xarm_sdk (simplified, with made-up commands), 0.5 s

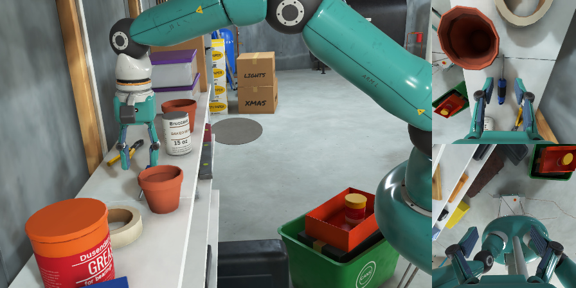R 364 73 1162, 0 0 -100, 0 -100 0, 96. L 487 540 966, 4 5 -100, 67 74 6, 42. Camera -175 921 1257, 71 -62 -34, -68 -73 -7
right.set_servo_cartesian([364.3, 73.2, 1162.2, -180.0, 0.1, 0.0])
right.set_gripper_position(850)
left.set_servo_cartesian([487.3, 540.3, 966.5, 176.3, 0.0, 137.7])
left.set_gripper_position(370)

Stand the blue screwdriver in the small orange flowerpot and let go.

right.set_servo_cartesian([364.2, 73.2, 1162.3, -180.0, 0.0, 0.0])
left.set_servo_cartesian([486.4, 539.8, 945.9, 176.3, 0.0, 137.7])
